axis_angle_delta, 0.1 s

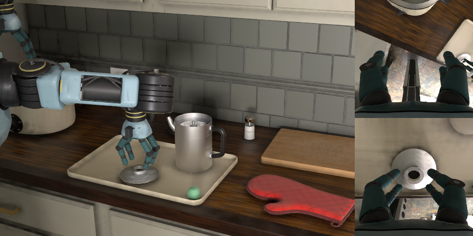R 334 -429 59, 0 0 -100, -41 -91 0, 53, tips 19 -35 132, 19 34 131, -19 34 131, -19 -34 131. L 514 -23 335, 0 0 -100, 0 -100 0, 112, tips 19 66 131, 19 -66 131, -19 -66 131, -19 66 131. Camera -1110 -629 773, 93 5 -37, 4 -100 -3

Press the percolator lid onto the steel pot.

right position: 0.0 0.0 0.0; rotation: 0.73 -0.67 -0.17 0.1; gripper: 5.3; thumb: 0.0 0.0 0.0; index: 0.0 0.0 -0.1; middle: 0.0 0.1 0.0; ring: 0.0 -0.1 0.0
left position: 0.0 0.0 0.0; rotation: -0.82 -0.57 0.05 0.1
